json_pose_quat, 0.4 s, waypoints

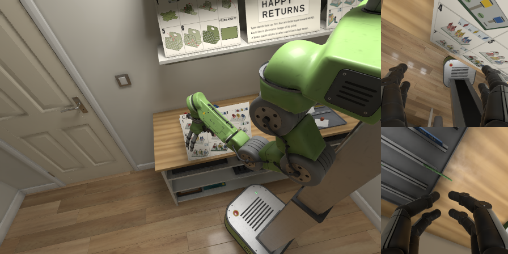R 450 -431 115, 0 3 -100, -6 100 3, 14, tips 19 -15 146, 18 15 147, -18 15 147, -18 -15 146. L 404 219 219, 0 0 -100, 0 -100 0, 126, tips 18 74 147, 18 -74 147, -18 -74 147, -18 74 147. Base. Camera -59 560 932, 58 -37 -73, -61 -78 -10
{"right": {"position": [0.450, -0.431, 0.115], "rotation": [0.003, -0.032, 0.999, 0.015], "gripper": 0.014, "thumb": [0.019, -0.015, 0.146], "index": [0.018, 0.015, 0.147], "middle": [-0.018, 0.015, 0.147], "ring": [-0.018, -0.015, 0.146]}, "left": {"position": [0.404, 0.219, 0.219], "rotation": [0.000, -1.000, 0.000, 0.001], "gripper": 0.126, "thumb": [0.018, 0.074, 0.147], "index": [0.018, -0.074, 0.147], "middle": [-0.018, -0.074, 0.147], "ring": [-0.018, 0.074, 0.147]}, "base": [0.000, 0.000, 0.000]}

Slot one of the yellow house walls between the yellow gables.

{"right": {"position": [0.353, -0.538, 0.107], "rotation": [0.000, -0.238, 0.971, 0.008], "index": [0.018, 0.014, 0.147], "middle": [-0.018, 0.014, 0.146]}}
